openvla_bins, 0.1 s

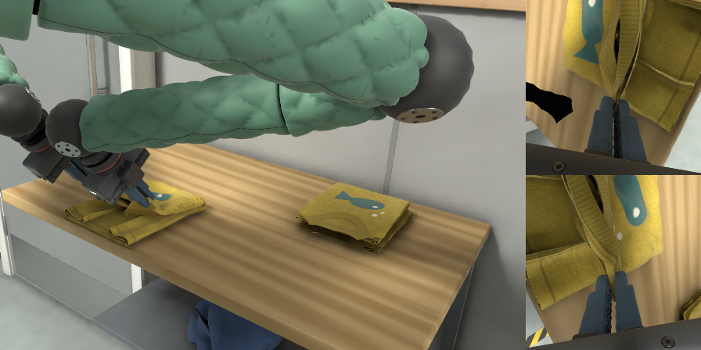R -219 42 913, 31 55 78, 47 -80 38, 6. L -348 6 977, 31 54 78, -47 80 -37, 4. Base. Camera 1283, 5 -93 -37

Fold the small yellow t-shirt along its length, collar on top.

125 133 126 130 129 127 14 124 134 126 130 128 128 13 128 128 128
